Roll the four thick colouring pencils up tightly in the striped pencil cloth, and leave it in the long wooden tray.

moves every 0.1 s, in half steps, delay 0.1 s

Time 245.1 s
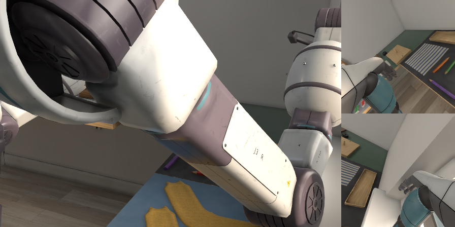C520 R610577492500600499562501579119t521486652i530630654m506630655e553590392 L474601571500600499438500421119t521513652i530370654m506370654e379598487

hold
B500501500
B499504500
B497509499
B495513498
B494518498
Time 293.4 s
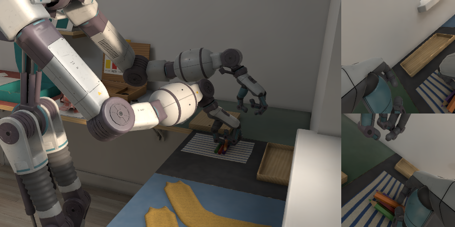C520 R562654592499600500596500474001t524542633i527572635m509555581e458600513 L591629622500600500415500553014t524466633i526417635m508446593e465598672

Rt500494500i499505500
Rt501491500i499509500m500499505
Ri499509500m500499508
Rt500497500i499506500m500499509
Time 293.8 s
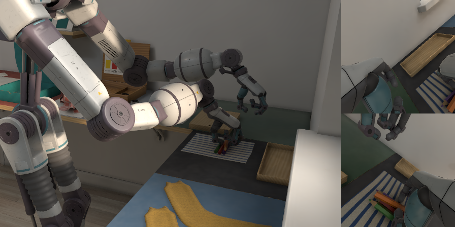C520 R562655592499600500596500474011t524535633i527579636m509554583e458600513 L591629622500600500415500553014t524466633i526417635m508446593e465598672

Rm500500507
hold
R500490498 L499504496
R503468497 L500510492
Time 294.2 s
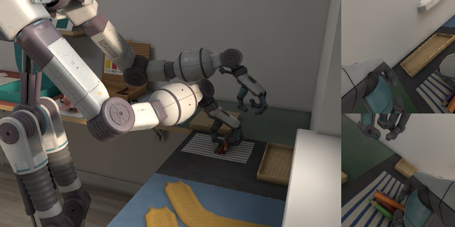C520 R562654592499600500596500474014t524534633i526583636m509554592e458600513 L591629622500600500415500553014t524466633i526417635m508446593e465598672

R508460485m499500501 L499520481
R515472465500498500500 L499530473
R521490448e506488460 L497538464
R528498439500496500500 L499540463
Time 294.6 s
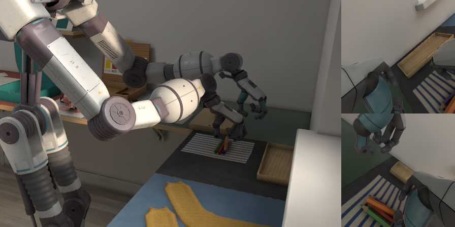C520 R564648589500600500597500474014t524534633i526583636m508554593e459599510 L590633619500600500415500553014t524466633i526417635m508446593e465599670

R530498437 L500538461
R529502435500496500500 L497540462
R529502435500496500500 L497540462
R529500435500496500500 L499538463
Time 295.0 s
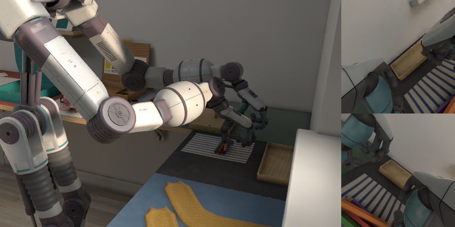C520 R570648574500600500597500477014t524534633i526583636m508554593e460597501 L590643609500600500415500553014t524466633i526417635m508446593e465602664

R521500448500496500500e503488464 L498532468
R511500472 L498518483
hold
hold
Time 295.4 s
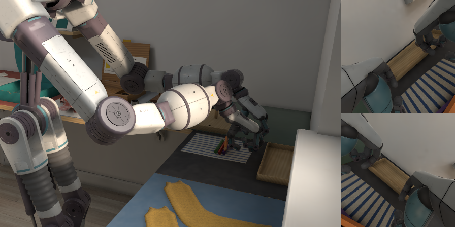C520 R574648565499600500598500479014t524534633i526583636m508554593e461595495 L590648604500600500415500553014t524466633i526417635m508446593e464604660

hold
hold
R500518500500500498500 L500516502499500498500
R500534500501498496500 L499532504
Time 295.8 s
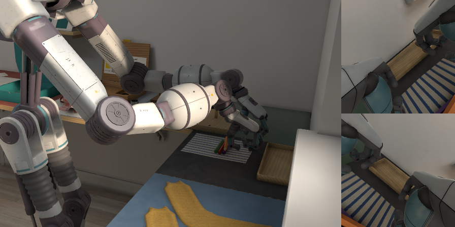C520 R574648565500600500598500479014t524534633i526583636m508554593e461595495 L590648604500600500415500553014t524466633i526417635m508446593e464604660

R498544501499498496500 L499544506497500497500
R500538502499498496500 L500538506497500495500
R500534502499500496500 L499534504
R498530500 L498528501
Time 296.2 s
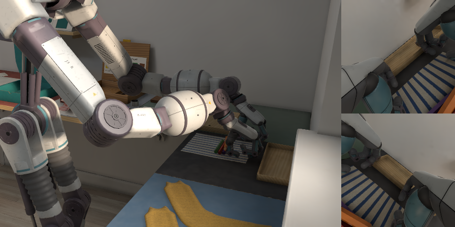C520 R574656566503600499598497481014t524534633i526583636m508554593e458597496 L590656606503600498415503553014t524466633i526417635m508446593e462605660

R500516500 L500516500
R500508500
Lt500500501
Rt501499501 Li499500500
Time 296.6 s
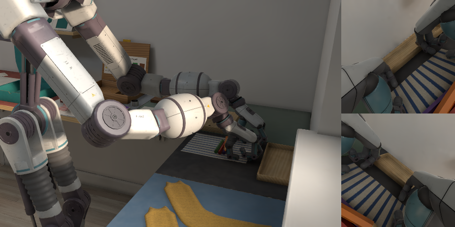C520 R574659566504600499598496480014t524534633i526583635m508554593e457598497 L590659606503600498415504553014t524466633i526417635m508446593e461606659

Rt501501501i500498500 Lt500499501i499501501
Rt500504501i500495500 Lt500496501i500504501
hold
Ri500495501 Li501505500
Ri500496501 Lt500498500i501505500
Rt501501501i501495501 Li501505500
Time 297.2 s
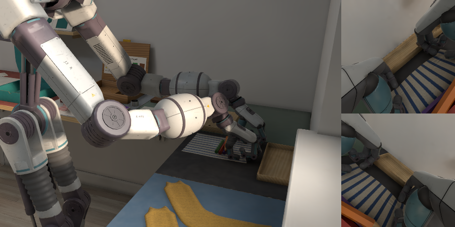C520 R574659566504600499598496480008t524538633i526579635m508554593e457598497 L590658606503600498415504553009t524463633i526420635m508446593e461606659

Rt501502500i501495500 Lt500499500i500505500
Rt500503500i500495500 Lt500498500i500504500
Rt500503501i500495501 Lt500497501i500504501
Rt500503501i500496501 Lt500497501i500504501
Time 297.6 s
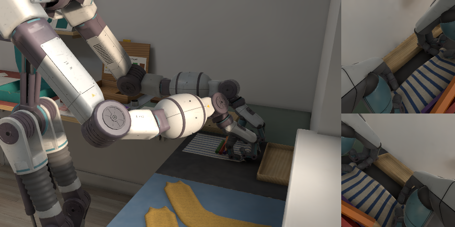C520 R574659566504600500598496480002t524540632i527572635m508554593e457598497 L590659606503600498415503553003t524460633i527427635m508446593e461606659

Rt500503501i500496501 Lt500496501i500504501
Rt500504500i500496500 Lt500496500i501505500
Rt500504500i500496500 Lt500496500i501505500
Rt500504500i500496500 Lt500496500i501504500
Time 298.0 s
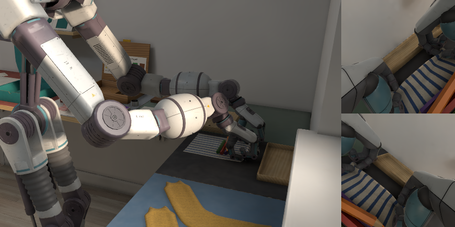C520 R574659566504600499598496480000t524545633i528567635m508554593e457598497 L590658606503600498415504553000t524456633i527432635m508446593e461606659

Rt500503501 Lt500496500i500504500
Rt500499500i500499500 Lt500496500i500504499
Rt501505498i501495498m500500499 Lt501495497i501505497m500500498
Rt502511495i502490495m501500496 Lt502489494i502510494m500501496
R500504500t502515493i503486492 L500504500t502484491i503515491
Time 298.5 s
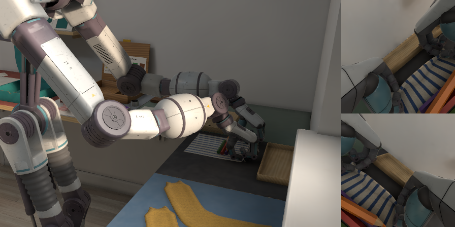C520 R574659566504600499598496480000t524546633i528565635m508554592e457598497 L590658606503600498415504553000t524454633i528435635m508446592e461606659

R498496500500500502500m500500496 L498496500m500500496
R496488499501500504500m500500496 L498486501501500502500m500500496
R496478499m500500496e506488491 L499478504m500500496
R496474501m500500496e508486492 L497474503501500502500m500500496
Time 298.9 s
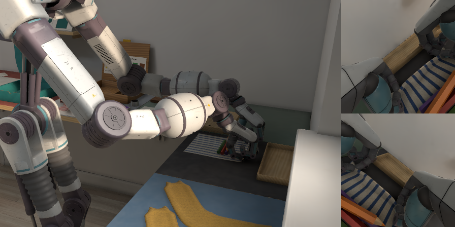C520 R574657566502600500598498480000t524547633i528565635m509554587e458598496 L589657606502600499415503553000t524453633i528435635m509446587e461606660

R496478501499500504500m500500496e505492495 L495480503503500505500m500500496
R493484502m500500496e505498497 L495484503m500500496
R498488501501500504500m500500496e503498497 L498490501m500500496
Rm500501497 Lm500499497
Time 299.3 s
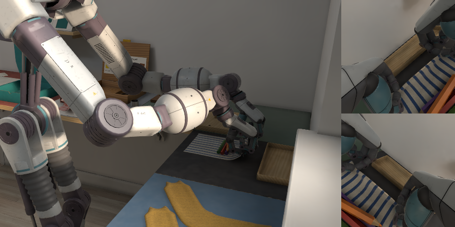C520 R573653566501600500598499480000t524547633i528565635m509554582e459596495 L588653606500600500415500553000t524453633i528435635m509446582e462605661

hold
Rm500501499 Lm500498499
Rm500501499 Lm500499499
hold
hold
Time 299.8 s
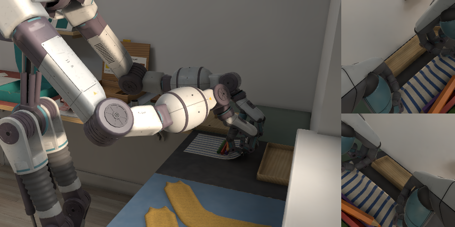C520 R573652566500600500598500480000t524547633i528565635m509556579e459596495 L588652606500600500415500553000t524453633i528435635m509444579e462605661

hold
R491492504502502499500 L491490504500498502500
R482480506504504499500 L482480508497496503500
R476472506504504499500 L479472511495496503500
R475474508504504499500 L477474511495496503500
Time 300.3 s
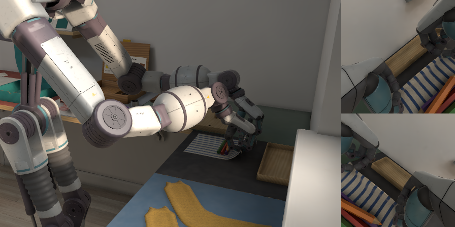C520 R571649567500600502598500478000t524547633i528565635m509556579e458597494 L586649607499600499414500551000t524453633i528435635m509444579e461605662

R477478509504504499500 L477478511495494503500
R477482509504506499500 L477482511495494503500
R475486508506506500500 L477486511495494503500
R471492509506506500500 L474492512495494505500
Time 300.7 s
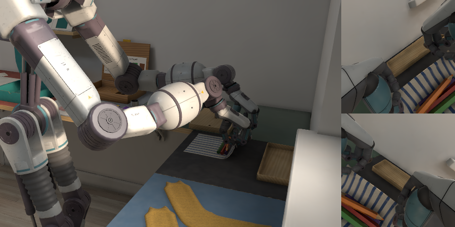C520 R566644569502600506597500475000t524547633i528565635m509556579e455599493 L581644609498600495412500548000t524453633i528435635m509444579e457606666

R471494509506506500500 L472494512493494504500
R472494512507506498500e483510494 L472494512493494504500
R471500509507506498500 L472502514495494505500
R471504509506506500500 L472504512495494503500e470512505
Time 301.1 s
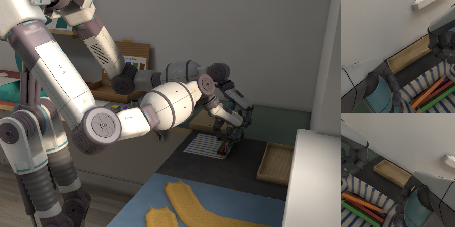C520 R560643571504599510596500471000t524547633i528565635m509556579e451601492 L575642611495599490410500544000t524453633i528435635m509444579e452608669

R470508511506506500500 L472510514493494502500
R472508512507506498500 L472510512493494502500
R472512512507506498500 L474512514493494504500
R473516510507508498500 L474514512493494504500
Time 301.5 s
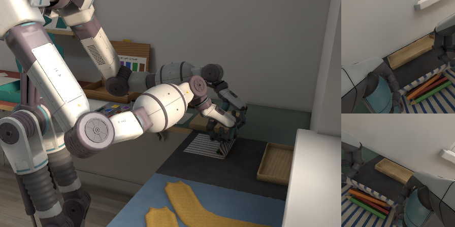C520 R554644574506599515594500466000t524547633i528565635m509556579e446605491 L569644614494599485408501539000t524453633i528435635m509444579e445610670

R475522508507508498500 L477520511493492504500
R477526509507508498500 L479526509493492504500
R482528506507506498500 L482530508493494502500
R487530503505504497500 L488530507496496501500
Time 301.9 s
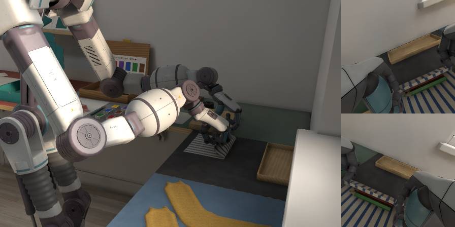C520 R549648575508598519592500462000t524547633i528565635m509556579e440609492 L565648616493598480406500535000t524453633i528435635m509444579e439612671

R491530502504504499500e486508499 L493530504498496501500
R494528500 L498526501498496501500
R498526500 L498526500
R500522498 L500522500
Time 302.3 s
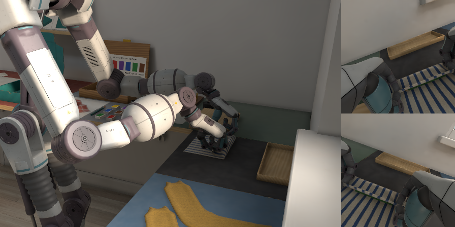C520 R547654576509597522591500459000t524547633i528565635m509556579e437611493 L563654616492597478405500532000t524453633i528435635m509444579e436614670

R500514498 L502514500
hold
R500500500500500498500
L500500502
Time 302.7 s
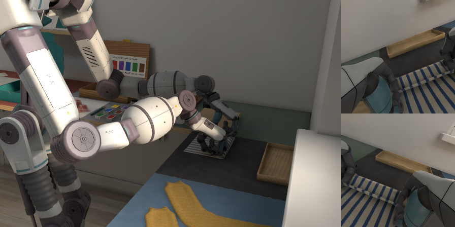C520 R547657576509597522591500459000t524547633i528565635m509556579e436611493 L563657616492597477405500532000t524453633i528435635m509444579e435614670

hold
hold
hold
Lt502485492i502514491
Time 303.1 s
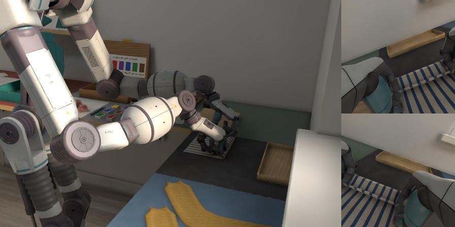C520 R547657576510597522591500459000t524547633i528565635m509556579e436611493 L563657616492597478405500532000t524453633i528435635m509444579e435614670

Rt501508495i501494495m500499503 L498500501t501491495i501507495m500501503
R498498500t500496499i499507499m500498509 Lt500503499i498493499m500500507
R496498501t500488501i498517500m500499508 L498498501t500512502i497483500m500503511
R496498501t500486502i498515501m500500511 L498498501t500515503i498482501m500501506
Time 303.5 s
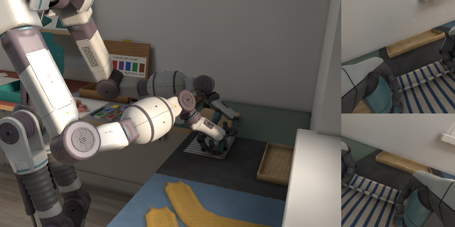C520 R547657576510597522591500459000t524546632i528568634m509554584e435611493 L563657616492597478405500532000t524454632i528432634m509445584e435614670

R498498501i498512501 L496498501t500511502m500500503
R495490503500500502500t500496500 L493490502500502500500t500504499i499496500m500499505
R490482506498498501500i500502500 L489482503502502499500
R485474509493496502500 L484476504505504497500
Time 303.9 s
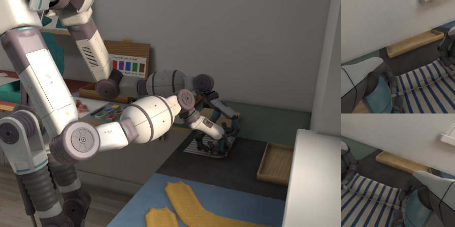C520 R546656576509597522591500459014t524534634i526583635m509555593e435612493 L562656617492597478405500532015t524467634i526417635m509446589e434614671

R477476511491494504500 L476476506507506498500
R465480518488490505500e507494496 L462478513511512497500
R449486522486486505500e505496495 L448486518516516494500
R442488527482482506500e505498497 L441490520517518492500
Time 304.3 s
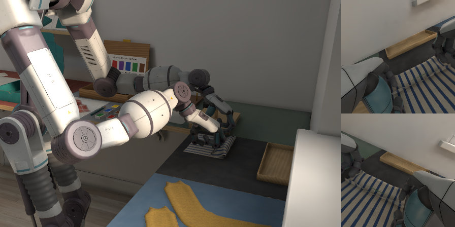C520 R540650579506599515594500465015t524534633i526583635m509555593e436611493 L556650619494599485408500538015t524467633i526417635m509446593e431613676

R439490528482482506500e504498501 L439490522514518493500
R444488527482482506500e507496504 L439488520514518493500
R449490524484484506500e507496504 L446490519514516493500
R467496516490488506500 L464498512509510498500
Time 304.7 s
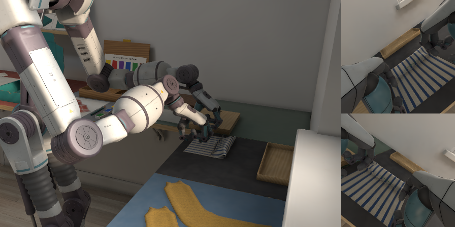C520 R527648584502600503597499477015t524534633i526583635m509555593e437610492 L543648624500600497413501550015t524467633i526417635m509446593e422610686

R488498507
hold
R502502499
L500500500
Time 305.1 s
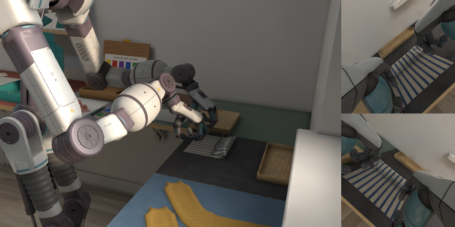C520 R524648585500600500598500481015t524534633i526583635m509555593e438610493 L540648625500600500415500552015t524467633i526417635m509446593e418609689

hold
L498498501
hold
L500500502
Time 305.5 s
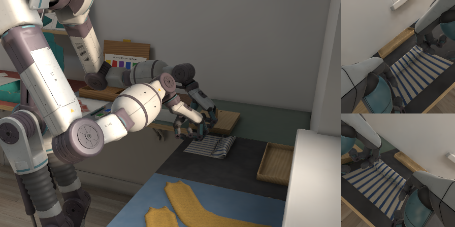C520 R524648585500600500598500481015t524534633i526583635m509555593e438610493 L540647625500600500415500552015t524467633i526417635m509446593e418609689

hold
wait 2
R500516500499500498500 L500518500500500498500
R500534502499500496500 L500534500499500496500
R498544501499500496500 L500544500497500495500e479512486
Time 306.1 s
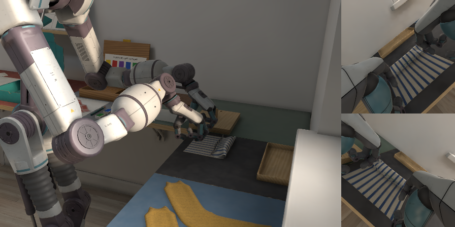C520 R525649585500600500598500480015t524534633i526583635m509555593e438610493 L540648626500600500415500552015t524467633i526417635m509446593e418609689

R498538501499500496500 L502538500
R498534500 L500534500499500498500
R500530500 L500528500
R500518500 L498518500
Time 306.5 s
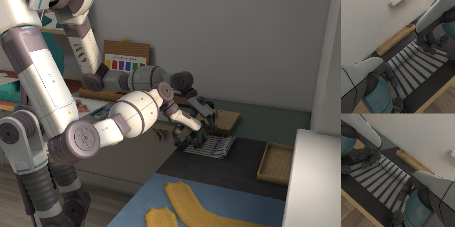C520 R524656585503600499598497481015t524534633i526583635m509555593e434612493 L540656625502600498415503552015t524467633i526417635m509446593e415611687

R500506500
hold
hold
Rt500501501i500499501 Lt500499501i500501501
Rt500504501i500496501 Lt500496501i500504501
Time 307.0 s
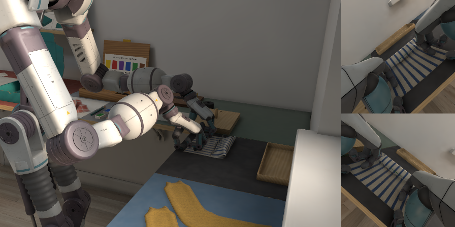C520 R524659585503600500598497480014t524535632i526583635m509555593e434612493 L540658625503600498415504552014t524466632i526417635m509446593e414611687

hold
Ri500496501 Li500504501
Ri500496501 Li500504501
Rt500501500i500496500 Lt500499501i500504501
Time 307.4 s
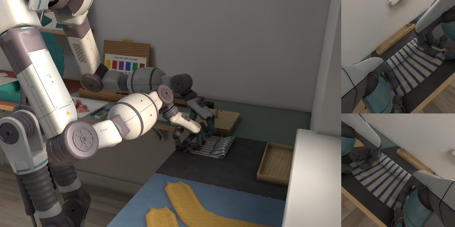C520 R524658585503600500598497480007t524539633i526578635m509555593e434612493 L540658625503600498415504552007t524462633i526422635m509446593e414611687

Rt500501500i500495500 Lt500499500i500504500
Rt500502501i500496501 Lt500497500i500504500
Rt500503501i500496501 Li500504501
Rt500503501i500496501 Lt500497501i500504501
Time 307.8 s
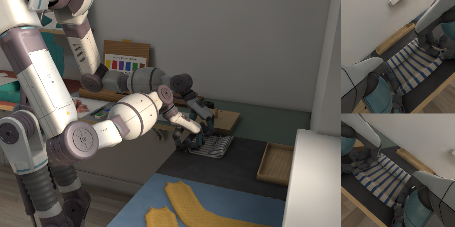C520 R524659585503600500598497480002t524541633i527572635m509555593e434612493 L540658625503600498415504552002t524459632i527427634m509446593e414611687

Rt500503501i500496501 Lt500497501i500504501
Rt500503501i500496501 Lt500497501i500504501
Rt500504500i500496500 Lt500496501i500504501
Rt500504500i500496500 Lt500496501i500504501
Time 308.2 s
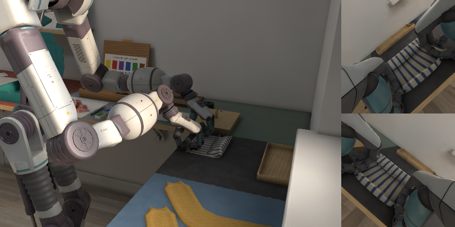C520 R524658585503600500598497480000t524545633i528567635m509555593e434612493 L540658625503600498415504552000t524456633i528433635m509446593e414611687

Rt500504500i500496500 Lt500496500i500504500
Rt500501499i500499499 Lt501496500i500499501
Rt501508496i501493496m500500497 L500508502t501500499i500500501
Rt502514493i502488493m500499496 Lt501495497i501505497m500500498
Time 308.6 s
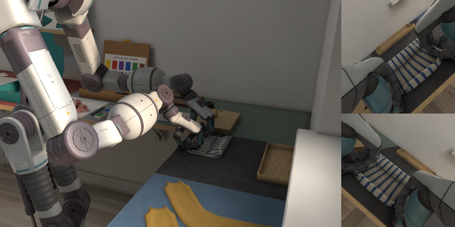C520 R524658585503600500598497480000t524546633i528566635m509555593e434612493 L540658625503600498415504552000t524453633i528434635m509446593e414611687

Rt503515492i503486492 Lt502490495i502510495m500501496
Rt502514493m500500496 Lt503485492i503514492
R500502500i499488493m500500496 L500504502t502486493m500500496
R500494498m500500496 L502496500m500500496
